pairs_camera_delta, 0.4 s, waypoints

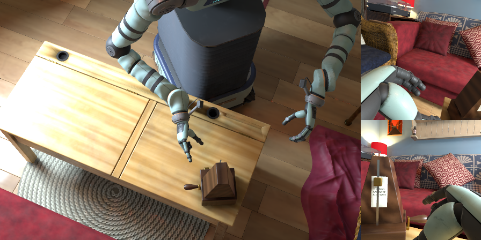R 54 112 1687, 56 78 28, -43 56 -71, 61, tips 13 -10 103, 13 89 104, 5 36 62. L 363 36 1582, -77 49 41, -33 -86 40, 46, tips 13 -10 104, 18 -68 105, 4 -69 105. Camera 1863, 0 -42 -91

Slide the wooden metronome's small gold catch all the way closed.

R: position x=+5 y=+0 z=+11 rotation rx=-1.4 ry=+0.0 rz=+1.6 grip=+1 thumb thumb_x=+0 thumb_y=+0 thumb_z=+0 index index_x=+0 index_y=+1 index_z=+0 middle middle_x=+0 middle_y=+0 middle_z=+0 | L: position x=+0 y=+0 z=+0 grip=-1 thumb thumb_x=+0 thumb_y=+0 thumb_z=+0 index index_x=+0 index_y=+1 index_z=+0 middle middle_x=+0 middle_y=+0 middle_z=+0
